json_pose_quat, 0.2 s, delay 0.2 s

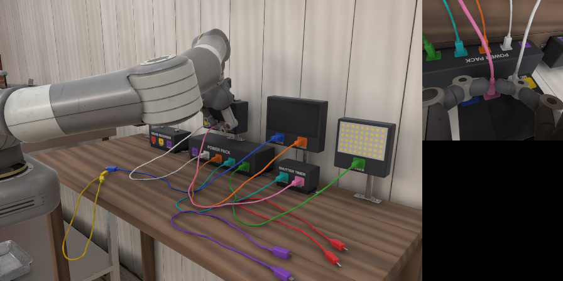R 683 -39 150, 40 29 -87, -2 95 31, 6, tips 0 -17 157, 30 126 155, 0 13 160, -30 126 156. Base. Camera -116 -783 392, 70 67 -25, 69 -72 0
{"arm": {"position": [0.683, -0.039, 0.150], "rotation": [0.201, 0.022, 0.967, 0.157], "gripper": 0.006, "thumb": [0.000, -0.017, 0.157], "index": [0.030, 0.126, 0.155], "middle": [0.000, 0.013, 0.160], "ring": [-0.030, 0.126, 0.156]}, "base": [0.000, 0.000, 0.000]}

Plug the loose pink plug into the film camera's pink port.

{"arm": {"position": [0.673, -0.039, 0.155], "rotation": [0.202, 0.024, 0.967, 0.156], "gripper": 0.009, "thumb": [0.000, -0.019, 0.157], "middle": [0.000, 0.015, 0.160]}}
